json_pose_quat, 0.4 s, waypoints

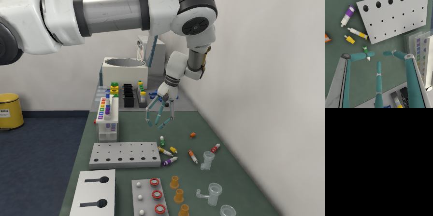R 348 -594 95, 9 23 -97, 74 64 22, 31, tips 0 -22 199, 19 11 199, -19 11 199. Base. Camera -460 -444 541, 89 -19 -40, -18 -98 8
{"arm": {"position": [0.348, -0.594, 0.095], "rotation": [0.004, -0.409, -0.904, -0.123], "gripper": 0.031, "thumb": [0.000, -0.022, 0.199], "index": [0.019, 0.011, 0.199], "middle": [-0.019, 0.011, 0.199]}, "base": [0.000, 0.000, 0.000]}

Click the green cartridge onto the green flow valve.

{"arm": {"position": [0.329, -0.624, 0.074], "rotation": [-0.026, -0.706, -0.707, -0.043], "index": [0.018, 0.011, 0.199]}}
